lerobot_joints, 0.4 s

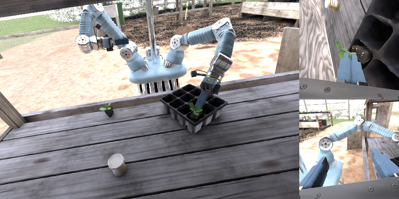R joints -65 -8 -86 120 47 98 47, 324 -191 743, -15 99 -8, 98 16 15, 94. L joints 30 57 49 80 -31 24 55, 731 100 521, 54 -61 -58, -43 39 -81, 5. Torso joints 170. Camera 1190 -121 931, -81 2 -59, 11 99 -12
{"right_j1.pos": -65.0, "right_j2.pos": -7.7, "right_j3.pos": -85.6, "right_j4.pos": 120.4, "right_j5.pos": 47.1, "right_j6.pos": 97.8, "right_j7.pos": 47.0, "right_grip.pos": 100, "left_j1.pos": 29.8, "left_j2.pos": 56.5, "left_j3.pos": 49.2, "left_j4.pos": 80.2, "left_j5.pos": -31.2, "left_j6.pos": 23.7, "left_j7.pos": 54.7, "left_grip.pos": 5, "t1.pos": 169.7}

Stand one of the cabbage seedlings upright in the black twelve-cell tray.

{"right_j1.pos": -65.0, "right_j2.pos": -7.7, "right_j3.pos": -85.6, "right_j4.pos": 120.4, "right_j5.pos": 47.1, "right_j6.pos": 97.8, "right_j7.pos": 47.0, "right_grip.pos": 100, "left_j1.pos": 30.4, "left_j2.pos": 58.7, "left_j3.pos": 48.2, "left_j4.pos": 80.7, "left_j5.pos": -31.7, "left_j6.pos": 21.5, "left_j7.pos": 53.3, "left_grip.pos": 6, "t1.pos": 169.7}
